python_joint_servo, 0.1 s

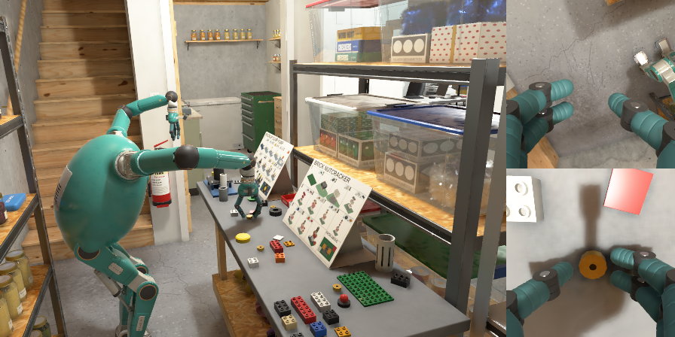R joints 110 99 -96 96 104 -74 35, 484 -464 25, 0 1 -100, 96 -29 -1, 33, tips 0 -25 145, 12 26 146, -12 25 146. L joints 140 96 -88 105 -65 105 -86, 441 347 242, -1 0 -100, -58 -81 0, 31, tips 0 25 145, 12 -23 147, -12 -23 147. Torso joints 384. Base. Camera -259 -1866 683, 46 84 -27, 87 -49 -3
right.servo_j([1.924, 1.724, -1.677, 1.669, 1.811, -1.287, 0.608])
right.gripper.move(0.033)
right.move_thumb(0.000, -0.025, 0.145)
right.move_index(0.012, 0.026, 0.146)
right.move_middle(-0.012, 0.025, 0.146)
left.servo_j([2.446, 1.682, -1.544, 1.829, -1.138, 1.825, -1.498])
left.gripper.move(0.031)
left.move_thumb(0.000, 0.025, 0.145)
left.move_index(0.012, -0.023, 0.147)
left.move_middle(-0.012, -0.023, 0.147)
torso.move(0.384)
base.move(0.000, 0.000, 0.000)

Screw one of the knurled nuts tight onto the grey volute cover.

right.servo_j([1.911, 1.721, -1.680, 1.670, 1.807, -1.270, 0.609])
right.gripper.move(0.009)
right.move_thumb(0.000, -0.007, 0.139)
right.move_index(0.012, 0.011, 0.142)
right.move_middle(-0.012, 0.010, 0.142)
left.gripper.move(0.032)
left.move_thumb(0.000, 0.024, 0.145)
left.move_index(0.012, -0.024, 0.147)
left.move_middle(-0.012, -0.024, 0.147)
